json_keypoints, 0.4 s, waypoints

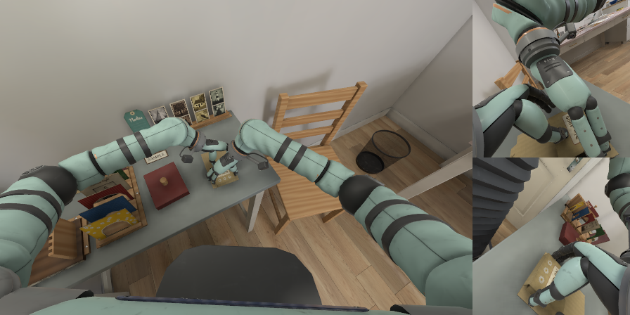R 402 56 15, 5 2 -100, -40 92 -1, 65, tips 13 0 106, 17 78 106, 3 79 105. L 439 55 34, -28 -26 -92, -48 87 -10, 39, tips 12 -13 105, 18 -66 106, 4 -65 106. Base. Head 2 52. Camera 109 4 583, 55 2 -84, 4 -100 0
{"right": {"points": [395.8, 54.3, 135.0, 418.8, 17.2, 15.4, 384.4, 95.2, 15.0], "thumb": [13.0, 0.5, 105.5], "index": [17.5, 78.0, 105.7], "middle": [3.2, 78.6, 105.5]}, "left": {"points": [472.7, 85.7, 144.8, 424.7, 80.6, 31.0, 453.2, 28.8, 36.8], "thumb": [12.4, -13.3, 104.7], "index": [17.7, -65.7, 105.6], "middle": [3.7, -65.1, 105.8]}, "base": [0.0, 0.0, 0.000], "head": [0.038, 0.908]}

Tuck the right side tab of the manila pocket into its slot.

{"right": {"points": [396.2, 54.0, 134.8, 420.2, 14.5, 15.2, 383.7, 97.3, 14.8], "thumb": [12.8, -1.9, 104.2], "index": [17.5, 80.7, 105.3], "middle": [3.2, 81.2, 105.5]}, "left": {"points": [472.8, 85.4, 143.2, 424.5, 80.6, 29.4, 453.5, 27.9, 35.3], "thumb": [12.8, -12.7, 104.7], "index": [17.7, -65.9, 105.6], "middle": [2.9, -64.8, 105.8]}, "base": [0.1, 0.0, 0.000], "head": [0.039, 0.905]}
